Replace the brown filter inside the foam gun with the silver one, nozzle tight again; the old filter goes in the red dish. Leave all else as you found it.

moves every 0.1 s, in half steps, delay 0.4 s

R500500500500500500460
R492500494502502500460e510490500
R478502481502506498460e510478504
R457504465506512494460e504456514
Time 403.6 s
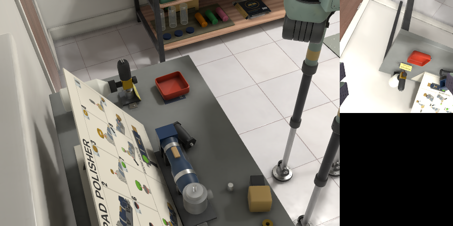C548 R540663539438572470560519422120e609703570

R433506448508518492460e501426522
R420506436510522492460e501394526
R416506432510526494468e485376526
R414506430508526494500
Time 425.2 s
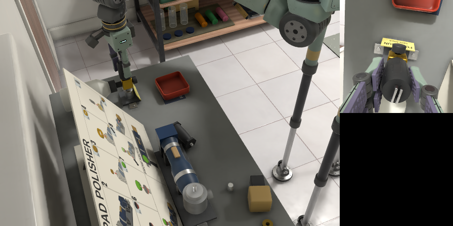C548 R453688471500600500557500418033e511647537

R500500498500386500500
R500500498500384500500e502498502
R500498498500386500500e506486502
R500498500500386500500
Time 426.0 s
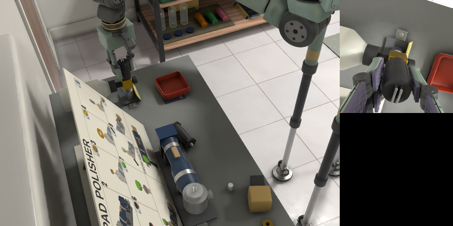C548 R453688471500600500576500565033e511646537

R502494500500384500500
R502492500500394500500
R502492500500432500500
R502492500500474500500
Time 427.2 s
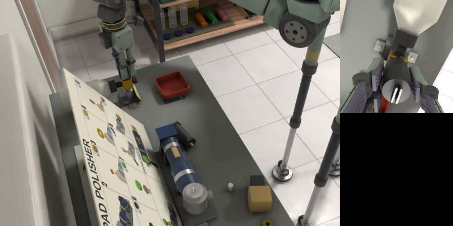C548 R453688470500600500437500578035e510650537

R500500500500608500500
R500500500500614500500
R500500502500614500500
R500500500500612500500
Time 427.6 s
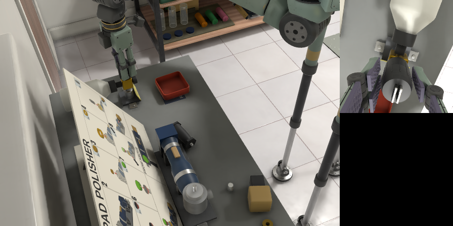C548 R453688470500600500449500586042e510649537

R500500500500612500500
R500500500500612500500
R502500500500614500500
R500500500500614500500
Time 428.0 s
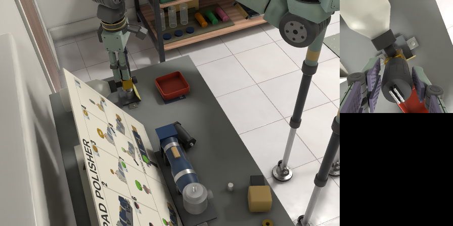C548 R453688470500600500527500596042e511645537

R500498500500614500500e506486500
R500498500500612502500e502494500
R500500500500612500500
R500500500500614500500e500500500
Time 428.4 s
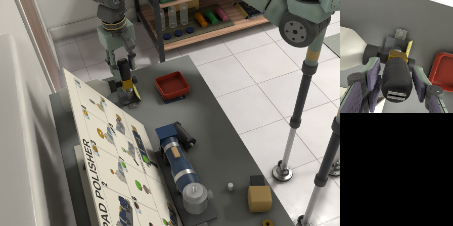C548 R453688470500600500583500555042e513640537

R500500500500616500500
R500502500500616500500e502498500
R500500500500612500500e498508502
R500500500500612500500
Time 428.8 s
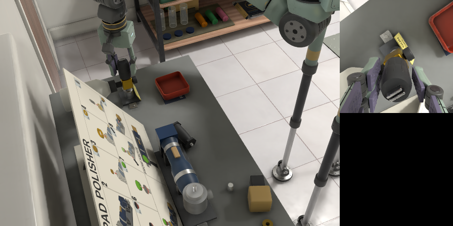C548 R453688470500600500594500467042e514637536

R500500500500614500500e500498500
R500498500500614500500e500502500
R500500500500612500500e500500500
R500500500500614500500e498504500
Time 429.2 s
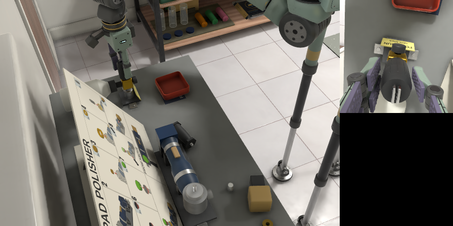C548 R453688470500600500539500408042e514638536

R500500500500614500500
R500500500500612500500e500500500
R500500500500616500500e498504500
R500500500500614500500
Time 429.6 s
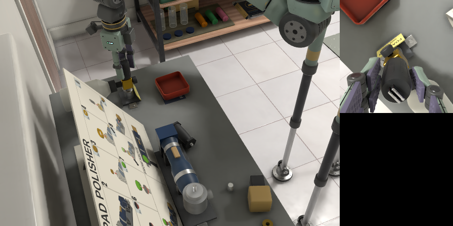C548 R453688470500600500459500409042e514637536

R500500500500612500500
R500498500500606500483
R500500500500568500500
R500500500500526500500
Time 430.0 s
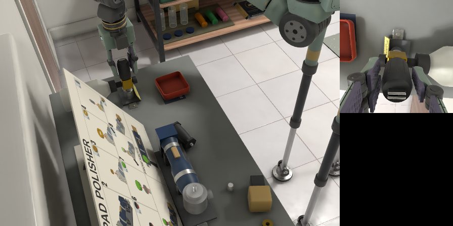C548 R454688470500600500405500469042e514637536

R500500500500506500500
R500500500500494500500e496508502
R500500502500454500500e490520504
R500500500500412500500
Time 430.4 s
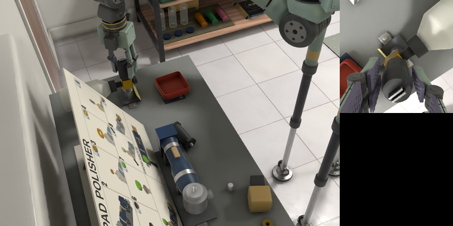C548 R453688470500600500407500537042e516632535

R500500498500390500500
R500500498500384500500
R500500500500388500500
R500500500500384500500
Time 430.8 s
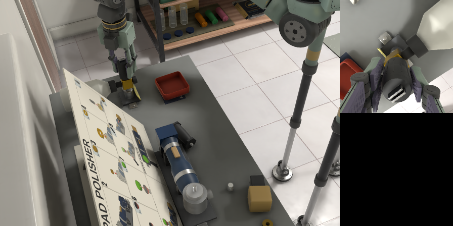C548 R453688471500600500404500527034e516634536

R502500500500388500500
R502500500500386500490
R502500500500388500500
R502500500500386500500
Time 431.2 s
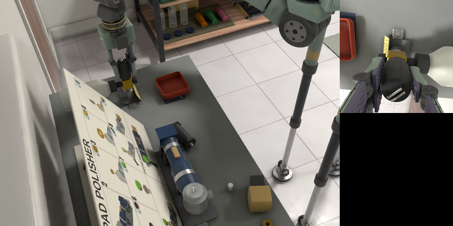C548 R453688470500600500414500448033e514640537

R500500500500386500500
R500500500500386500500e500500500
R500500500500384500500
R500500500500388500500
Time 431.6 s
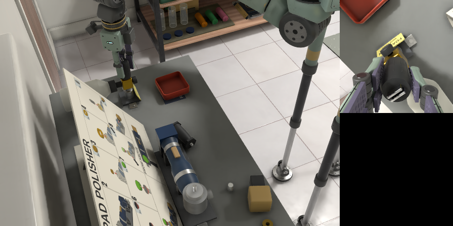C548 R453688470500600500479500402033e512645537

R500500500500386500500e504494502
R500500500500388500500
R500500500500388500500
R500500500500384500500e502500502
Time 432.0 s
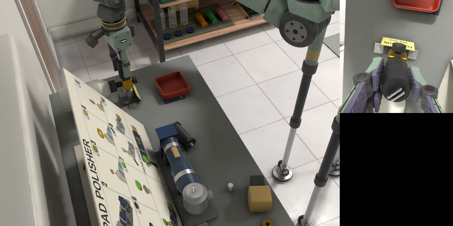C548 R453688470500600500558500419033e511646537

R500500500500388500500e506488502
R500500500500388500500
R500500500500386500500
R500498500500386500500e502496500
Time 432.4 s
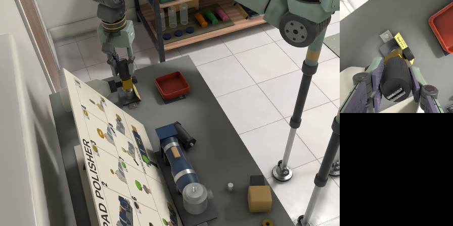C548 R453688470500600500598500478033e511647537

R500498500500384500500
R500498500500386500500e498504500
R500496500500386500500e500498500
R500496500500384500500e504488500
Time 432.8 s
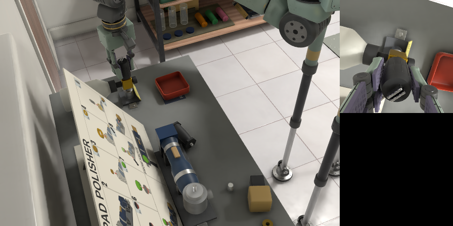C548 R453688470500600500577500564033e511648537

R500494500500386500500
R500494500500392500500
R500494498500434500500
R500494498500474500500
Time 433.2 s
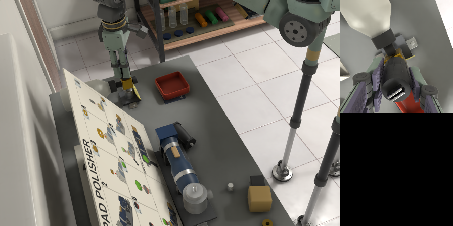C548 R453688470500600500504500600033e511647537

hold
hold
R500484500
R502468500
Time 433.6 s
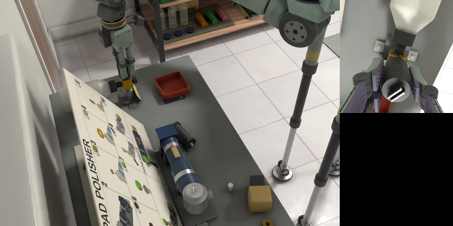C548 R453687470500600500439500579033e510648537

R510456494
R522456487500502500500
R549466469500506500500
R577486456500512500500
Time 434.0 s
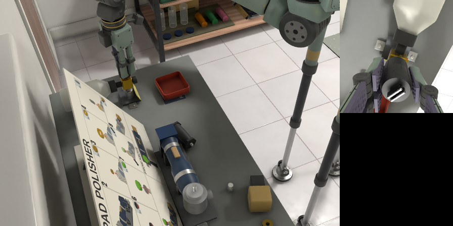C548 R453686470500600500438500578033e510648537

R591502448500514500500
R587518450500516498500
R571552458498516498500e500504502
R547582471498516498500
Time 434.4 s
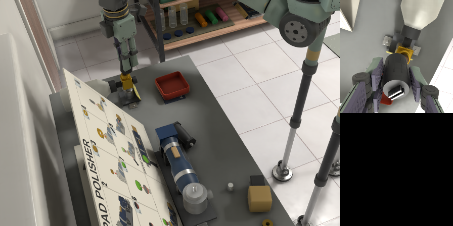C548 R458678467500600500439500580034e511643536

R524602485498516498500
R510602494500516498500
R504580500500512498500
R502556500
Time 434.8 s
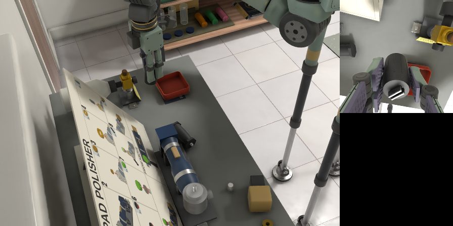C548 R476682456499600501448499586033e512642536

R500528500498502502500
hold
R500500500500500500500
hold
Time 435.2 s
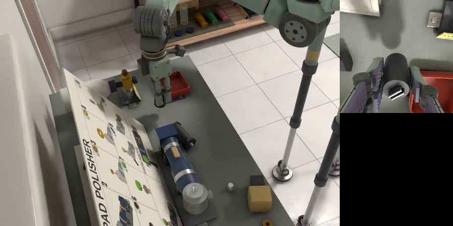C548 R479702454501600500458500591033e511649538

hold
R500500500502500496500
R498500500504500490500
R498502500508500484500
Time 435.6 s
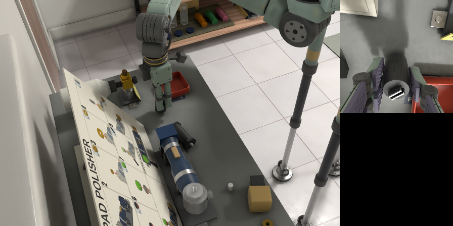C548 R479706454500600500459500591033e511651539

R498504500510500482500
R498506500508500486500
R500508500504500492500
R500512500
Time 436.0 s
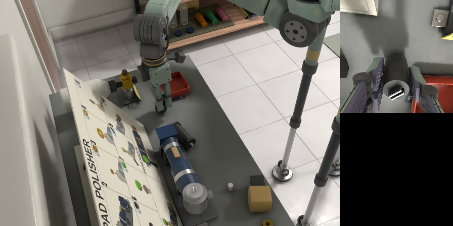C548 R479706454503600501459500591033e510651537

R500512500
R500508500
hold
hold
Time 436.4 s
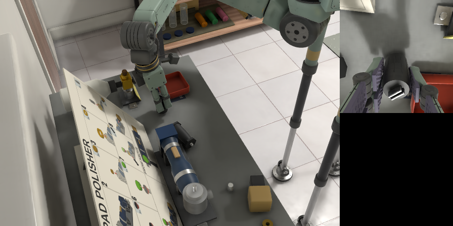C548 R478707454514599506459500591033e507652533

R500502500
R500506500
R500500500
hold
hold
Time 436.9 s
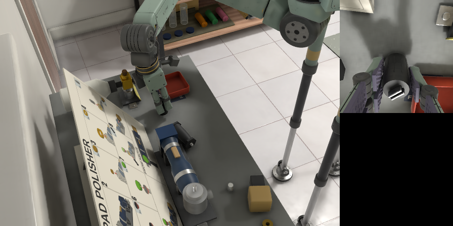C548 R479709454514599506459500591033e506653533

hold
hold
hold
R500500500500500500517
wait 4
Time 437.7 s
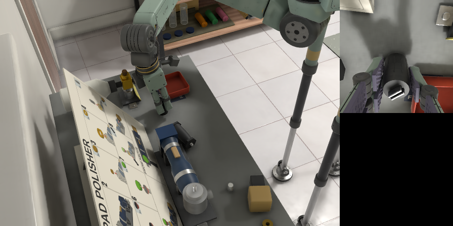C548 R479709454514599506459500591033e506653533

R500490500
R500472500
R500452500500502500500
R500436500
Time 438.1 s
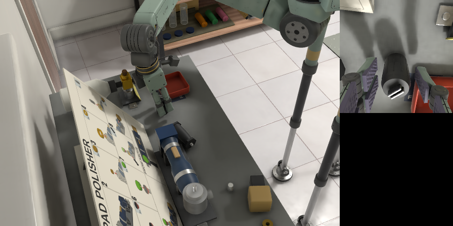C548 R479709454514599506459500591050e506653533

R500432500500502500500
R500432500500502502480
R490430506498502506500
R476420515496502510500
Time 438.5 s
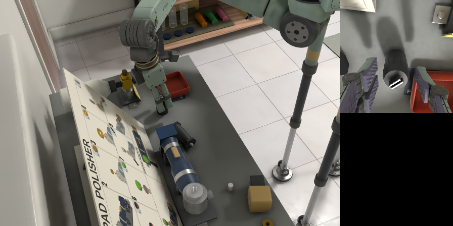C548 R478705454514599506459500591050e507650533

R453436529496502510500
R431464542496502510500
R417492550496502510500
R417506550496502508500
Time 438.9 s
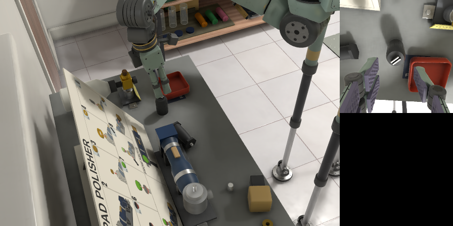C548 R478689454512599505460500592044e509644532

R427510544496502508500
R447508531
R469506519500500504500
R488502508
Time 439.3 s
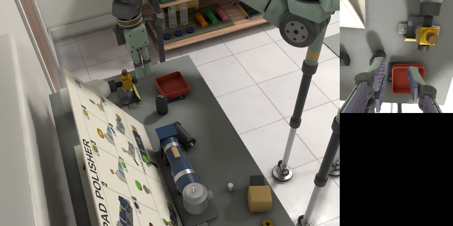C548 R465680463504600502462500592030e511641534

hold
R500500500500500502500
hold
hold
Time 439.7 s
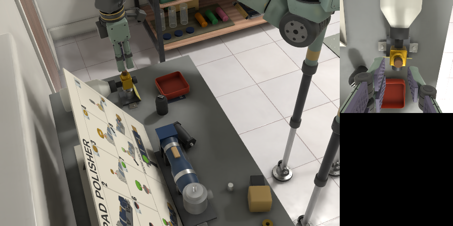C548 R454681470501600500462501593030e511644536

R500510500
R500526500
R500536500
R500538500
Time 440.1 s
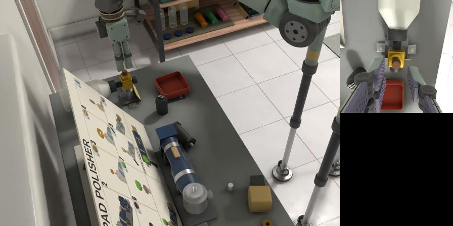C548 R453681471500600500462500593030e511644536

R500528500
hold
hold
R500500500500500500478
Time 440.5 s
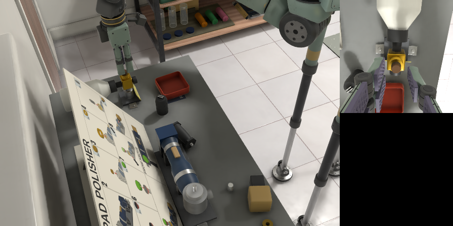C548 R453686471500600500462500593030e511646537

hold
R500500500
hold
hold
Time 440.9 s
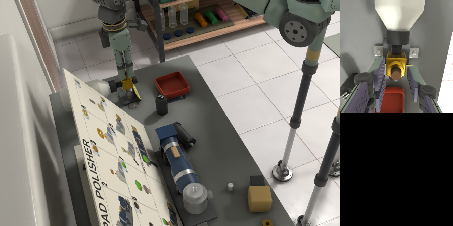C548 R453689471500600500462500593030e511648538

hold
hold
hold
hold
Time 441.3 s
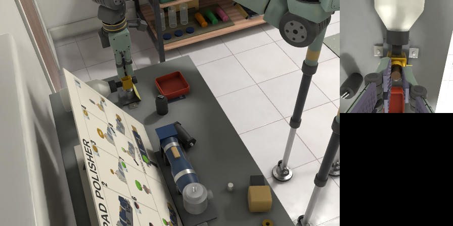C548 R453689471500600500462500593013e511648538

R500500500500502500492
hold
hold
hold
hold
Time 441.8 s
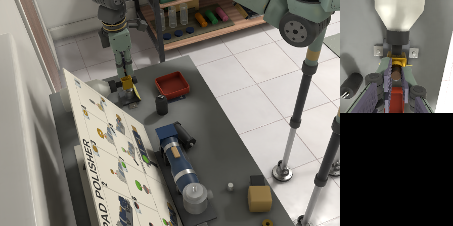C548 R453689471500600500462500593012e511648538

R500492500
R500482500
R504468500
R512458502e510476502
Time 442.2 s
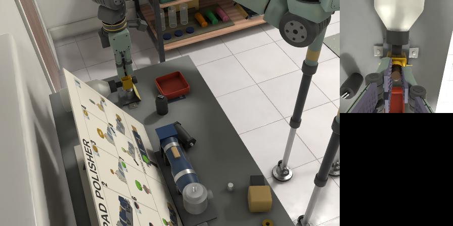C548 R453689471500600500463500593012e511648538

R536466511e520478519
R560486518e531488539
R579502524e541496553
R593512526
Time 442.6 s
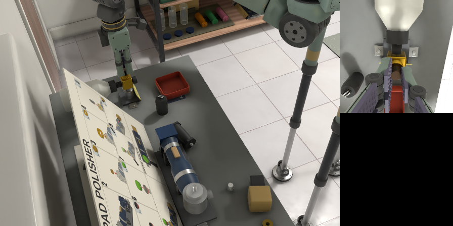C548 R453687470500600500463500593012e511647537

R593528526
R587546524
R569564520
R548572513
